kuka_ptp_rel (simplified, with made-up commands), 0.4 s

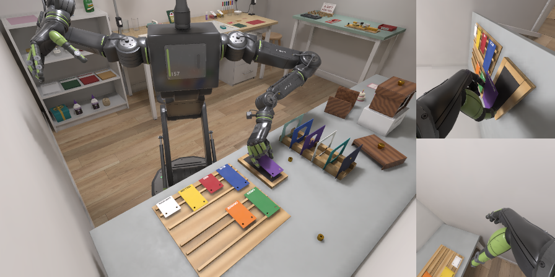R joints 66 112 -21 133 93 -72 109, 350 -366 409, 61 47 -64, 56 -83 -7, 96, tips 15 -12 123, 21 106 124, 4 106 125, -13 107 122, -28 104 102. L joints 58 72 -83 130 21 -43 8, 453 242 47, 58 31 -76, -47 88 0, 36, tips 15 -12 124, 15 -82 125, 6 -44 71, -10 -40 63, -21 -39 57. Torso joints 377. Base. Camera 1058 -84 683, -76 14 -63, 18 98 1

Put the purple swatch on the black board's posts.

L: PTP_REL {A1 -0.35, A2 -0.40, A3 0.00, A4 -0.13, A5 -0.58, A6 -0.19, A7 0.34}
L: GRIP(21.3)
